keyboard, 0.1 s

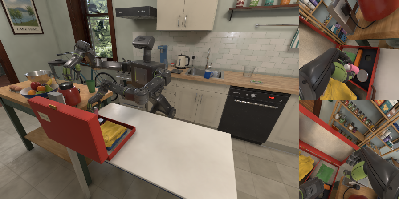R -478 272 822, -3 100 -9, -48 -9 -87, 21, tips 15 29 124, 21 65 125, 4 65 125, -12 66 121, -28 68 109. L -409 531 877, -1 100 -1, 93 1 36, 25, tips 15 -26 124, 21 -65 125, 4 -67 125, -12 -61 122, -27 -63 109. Base. Camera 1469, 0 45 89, 100 -1 0

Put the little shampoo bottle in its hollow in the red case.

L> a10 f3 w7 x15
